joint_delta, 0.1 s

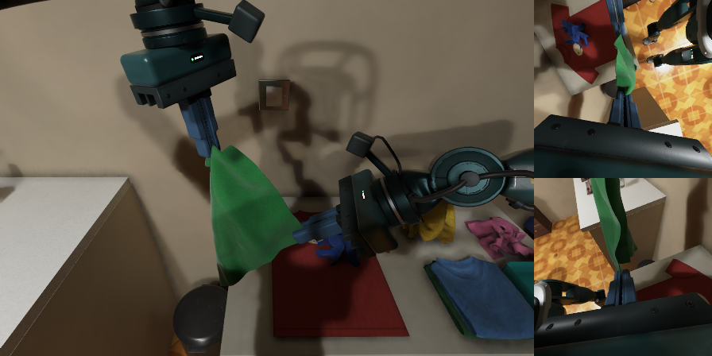R joints 117 49 -119 126 -54 24 -34, 379 -24 1135, 8 79 -61, 100 -10 1, 2. L joints 127 36 -97 100 -55 93 -55, 403 110 1263, 1 -13 -99, -87 49 -7, 2. Torso joints 481. Base. Head 5 36. Camera 116 8 1424, 81 7 -59, 9 -100 0

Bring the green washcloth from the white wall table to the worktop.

R537480511470520593502501 L510525478533505468574501 B500500500 E499501
